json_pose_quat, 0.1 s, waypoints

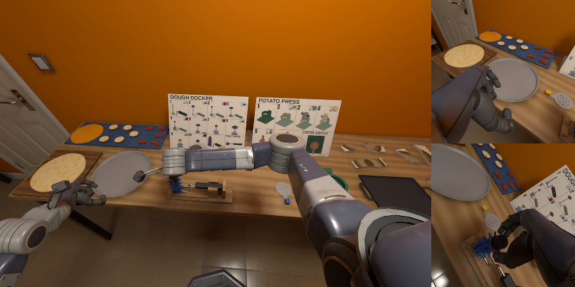R 501 73 142, 0 -1 -100, 97 24 0, 35, tips 15 22 125, 24 72 126, 6 72 125, -10 40 63, -22 40 57. L 465 314 170, 37 -49 -79, -81 -59 -1, 29, tips 16 -16 107, 16 -77 107, 6 -44 74, -10 -40 66, -22 -39 60. Base. Head -12 46. Camera 112 -16 695, 68 -15 -72, -21 -98 0
{"right": {"position": [0.501, 0.073, 0.142], "rotation": [0.002, 0.616, 0.788, -0.004], "gripper": 0.035, "thumb": [0.015, 0.022, 0.125], "index": [0.024, 0.072, 0.126], "middle": [0.006, 0.072, 0.125], "ring": [-0.010, 0.040, 0.063], "little": [-0.022, 0.040, 0.057]}, "left": {"position": [0.465, 0.314, 0.170], "rotation": [0.144, 0.842, -0.431, 0.290], "gripper": 0.029, "thumb": [0.016, -0.016, 0.107], "index": [0.016, -0.077, 0.107], "middle": [0.006, -0.044, 0.074], "ring": [-0.010, -0.040, 0.066], "little": [-0.022, -0.039, 0.060]}, "base": [0.000, 0.000, 0.000], "head": [-0.213, 0.798]}

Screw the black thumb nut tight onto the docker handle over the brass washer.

{"right": {"position": [0.501, 0.074, 0.142], "rotation": [0.002, 0.373, 0.928, -0.003], "gripper": 0.034, "thumb": [0.015, 0.023, 0.125], "index": [0.024, 0.071, 0.126], "middle": [0.007, 0.072, 0.125], "ring": [-0.010, 0.040, 0.066], "little": [-0.022, 0.040, 0.059]}, "left": {"position": [0.465, 0.315, 0.170], "gripper": 0.030, "middle": [0.006, -0.044, 0.073], "ring": [-0.010, -0.041, 0.066], "little": [-0.021, -0.039, 0.059]}, "head": [-0.208, 0.798]}
